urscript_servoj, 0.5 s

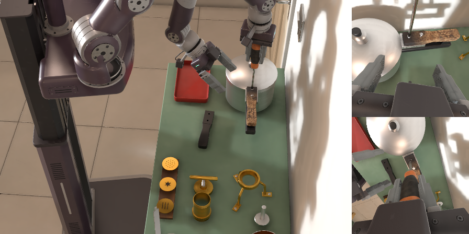R joints -18 42 25 71 0 43 -49, 514 -44 292, 0 0 -100, 92 -39 0, 30. L joints -29 51 42 100 1 -60 0, 434 -11 177, 66 -35 -67, -47 -88 -1, 94. Torso joints 967. Base. Camera 185 -1315 1534, 4 65 -76, 100 -9 -2
servoj([-0.3114, 0.7249, 0.4326, 1.2314, -0.0031, 0.7517, -0.8549]) # right
rq_move(173) # right
servoj([-0.4985, 0.8821, 0.7313, 1.7384, 0.0125, -1.0466, -0.0057]) # left
rq_move(0) # left
set_torso([0.967])
set_base([0.000, 0.000, 0.0000])

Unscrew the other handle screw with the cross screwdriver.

servoj([-0.3080, 0.7332, 0.4306, 1.2243, -0.0027, 0.7528, -1.9571]) # right
rq_move(199) # right
set_base([0.000, 0.000, 0.0003])
